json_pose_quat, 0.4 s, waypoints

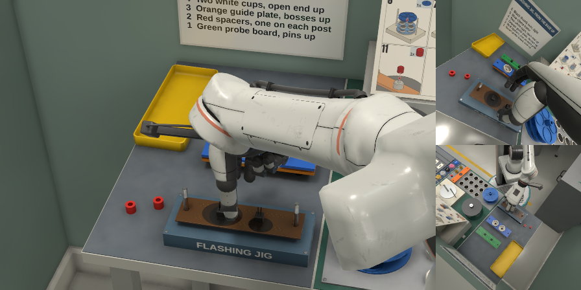R 517 -170 100, 1 0 -100, 57 -82 1, 68, tips 21 21 176, 33 111 178, 9 111 178, -14 57 94, -31 56 84. Base. Camera -105 412 892, 58 -51 -63, -68 -74 -3
{"arm": {"position": [0.517, -0.170, 0.100], "rotation": [0.002, 0.955, 0.297, 0.005], "gripper": 0.068, "thumb": [0.021, 0.021, 0.176], "index": [0.033, 0.111, 0.178], "middle": [0.009, 0.111, 0.178], "ring": [-0.014, 0.057, 0.094], "little": [-0.031, 0.056, 0.084]}, "base": [0.000, 0.000, 0.000]}

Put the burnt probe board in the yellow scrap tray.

{"arm": {"position": [0.512, -0.172, 0.045], "rotation": [0.004, 0.955, 0.296, 0.001], "thumb": [0.021, 0.022, 0.176], "ring": [-0.014, 0.057, 0.093], "little": [-0.030, 0.056, 0.084]}}
